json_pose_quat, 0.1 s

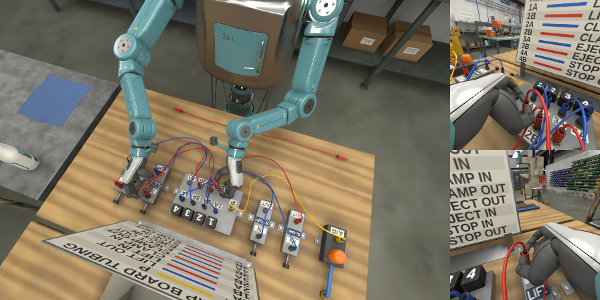R 721 -127 84, 42 57 -71, 81 -59 0, 3, tips 17 34 106, 19 58 107, 6 46 62. L 627 96 76, 55 -44 -71, -62 -79 1, 3, tips 19 -34 108, 18 -58 108, 6 -46 62. Base. Camera 788 177 806, -39 -14 -91, -33 94 0
{"right": {"position": [0.721, -0.127, 0.084], "rotation": [0.174, -0.822, -0.420, -0.341], "gripper": 0.003, "thumb": [0.017, 0.034, 0.106], "index": [0.019, 0.058, 0.107], "middle": [0.006, 0.046, 0.062]}, "left": {"position": [0.627, 0.096, 0.076], "rotation": [0.127, 0.874, -0.300, 0.360], "gripper": 0.003, "thumb": [0.019, -0.034, 0.108], "index": [0.018, -0.058, 0.108], "middle": [0.006, -0.046, 0.062]}, "base": [0.000, 0.000, 0.000]}

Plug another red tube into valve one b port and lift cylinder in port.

{"right": {"position": [0.720, -0.128, 0.082], "rotation": [0.175, -0.823, -0.420, -0.341], "gripper": 0.000, "thumb": [0.019, 0.046, 0.099], "index": [0.021, 0.047, 0.100], "middle": [0.006, 0.046, 0.061]}, "left": {"position": [0.627, 0.096, 0.075], "rotation": [0.127, 0.874, -0.300, 0.359], "gripper": 0.000, "thumb": [0.018, -0.047, 0.100], "index": [0.020, -0.046, 0.101], "middle": [0.006, -0.046, 0.061]}}
